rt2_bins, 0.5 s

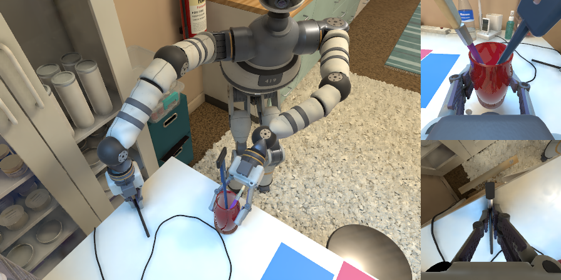R 481 -517 17, 0 0 -100, -30 95 0, 8. L 587 -266 73, 71 -60 -37, -64 -76 0, 65. Camera 929 -340 734, -67 8 -74, 15 99 -3

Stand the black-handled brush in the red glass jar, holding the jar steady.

0 132 138 156 132 127 121 242 128 128 128 128 128 128 136
